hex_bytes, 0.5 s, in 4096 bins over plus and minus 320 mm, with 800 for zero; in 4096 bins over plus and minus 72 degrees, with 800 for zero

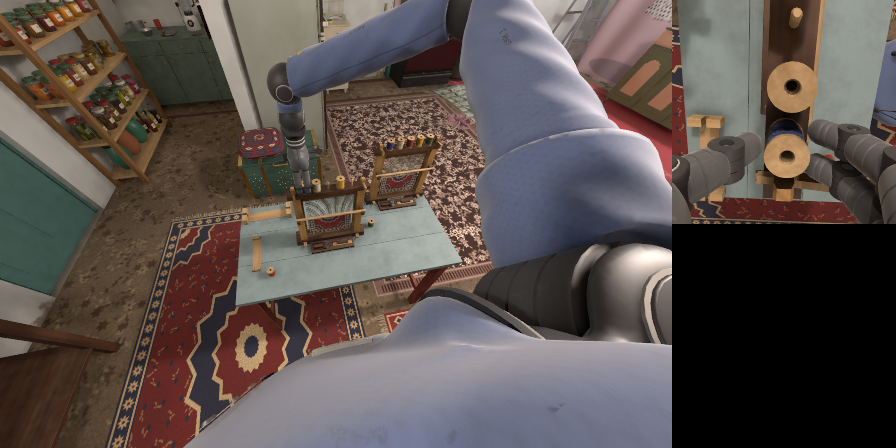R -127 605 628, 1 100 -1, 19 -1 -98, 35, tips 0 -29 177, 15 28 179, -15 28 178. Base. Head -23 53. Camera 995, 0 81 59, 100 0 0

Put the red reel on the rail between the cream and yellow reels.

6B6891741800800800BD38007F780080080A800800809800800800800800800
